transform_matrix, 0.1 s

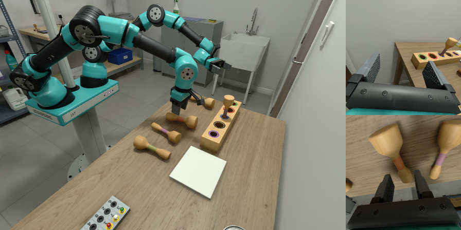R 741 -42 88, -10 1 -99, -16 -99 1, 46. L 844 364 159, 89 -44 -9, -44 -90 0, 94. Camera 980 -654 524, -33 74 -59, 90 42 4
right matrix: 0.982 -0.160 -0.101 0.741 -0.160 -0.987 0.010 -0.042 -0.102 0.007 -0.995 0.088; gripper: 0.046
left matrix: 0.083 -0.439 0.895 0.844 -0.037 -0.898 -0.437 0.364 0.996 0.004 -0.091 0.159; gripper: 0.094

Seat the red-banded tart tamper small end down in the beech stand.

right matrix: 0.995 -0.029 -0.097 0.748 -0.029 -1.000 0.008 -0.034 -0.098 -0.005 -0.995 0.084
left matrix: 0.081 -0.440 0.894 0.844 -0.036 -0.898 -0.438 0.363 0.996 0.003 -0.089 0.159
